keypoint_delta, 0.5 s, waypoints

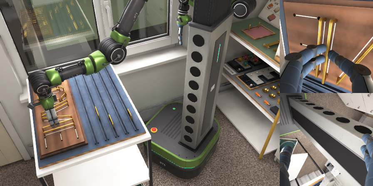R 265 844 1434, 34 71 -61, 72 -62 -32, 126, tips 0 -75 146, 12 74 147, -12 74 147. L -442 904 829, 13 94 -32, -36 35 86, 1, tips 0 10 145, 12 -8 147, -12 -9 147. Base. Camera 1754, -3 67 75, 100 5 0

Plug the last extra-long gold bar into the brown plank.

R500500500 L499488504496503508503496491t500504500i500495500m500495500 B500500500
